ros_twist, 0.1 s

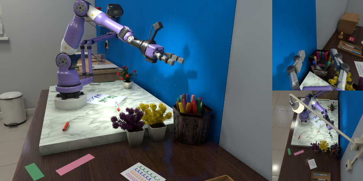R 485 20 229, 92 -23 -31, -23 -97 4, 60. Camera 664 -688 330, -41 87 -28, 90 43 0

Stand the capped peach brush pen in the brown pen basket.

finished: true
